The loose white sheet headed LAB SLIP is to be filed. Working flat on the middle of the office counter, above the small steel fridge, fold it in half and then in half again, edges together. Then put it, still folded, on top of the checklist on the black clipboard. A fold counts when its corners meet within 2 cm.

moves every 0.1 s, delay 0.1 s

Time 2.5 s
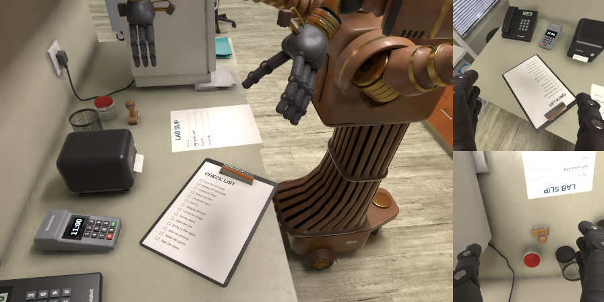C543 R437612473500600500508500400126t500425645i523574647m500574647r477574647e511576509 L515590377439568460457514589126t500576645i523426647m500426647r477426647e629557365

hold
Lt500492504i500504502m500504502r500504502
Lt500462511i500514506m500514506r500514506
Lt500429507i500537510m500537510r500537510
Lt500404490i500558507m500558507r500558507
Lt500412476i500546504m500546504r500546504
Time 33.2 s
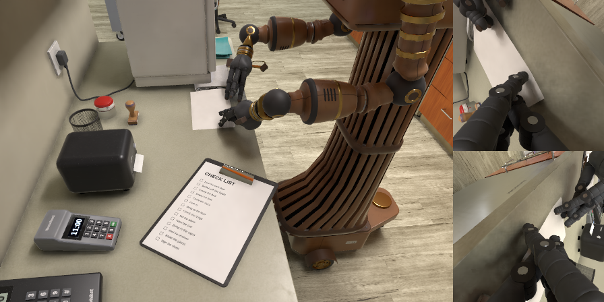C543 R504661493473565429476424439000t500525641i523503654m500538658r477509656e605618539 L499666452448568552549573453000t500473640i523490655m500460658r477490655e614618429

R498501519508510497500i500506501
R500513506506508497500m500475498 Li500501500r500504500
R501515499503505498500t500509494m500476498
R500510499501502500500m500476498
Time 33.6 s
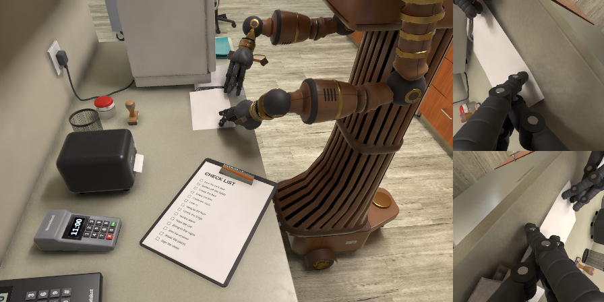C543 R503664498469572438466430437000t500525641i523504655m500537658r477509656e607617538 L499666453448568552549573453000t500474640i523490656m500460658r477490656e614618429

R500496500m500478498 Lr500504499
R499483499500499500500t500508494i500506501m500476498 L499501500500501499500r500505498
R493478491499494501500t500509494m500475499 L496501493499507499500
R487479482497488501500 L493501484498515498500
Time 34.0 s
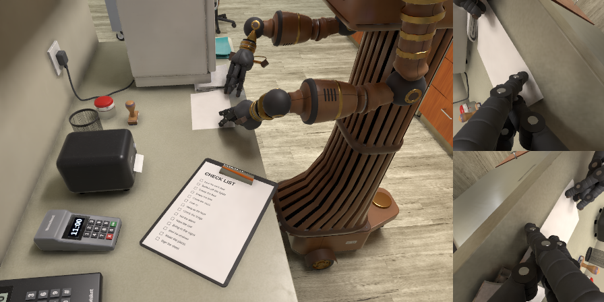C543 R502659496469571437469430436000t500526640i523504655m500537657r477509656e605617536 L498665452451569554547573450000t500474640i523491656m500460658r477491655e612619426

R487488482497485501500m500475499 L491501481498518498500
R489496488497485501500t500508494i500505501m500474498 L489501483498519498500
R495500496498490501500t500509494m500476497 L489500487497519498500
R499500501t500508494 L489500491497519498500
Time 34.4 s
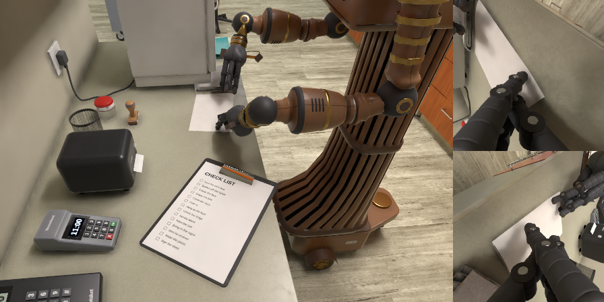C543 R498656490481569430482427434000t500525641i523504655m500536658r477509656e595619537 L495666445466571562535570438000t500474640i523490656m500461658r477490655e598619415

L489500494497519498500
Rt500507494m500479498 L488500494497519498500i500502499
Rt500506494m500478498 L487501496497518499500i500502499
Rt500507493 L487501499496518499500
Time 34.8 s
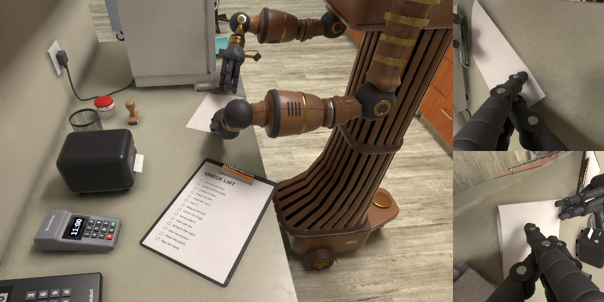C543 R498656491482568429483427434000t500525640i523504655m500534657r477509656e595619537 L489665443488574566514567427000t500474640i523491655m500461658r477491655e582618413

Rt500507492m500479499 L488500504496519499500
Rt500508491 L487500508496519499500i500502500
Rm500481499 L487501511496519499500
Rm500483500 L488501513497518500500i500501500r500503500
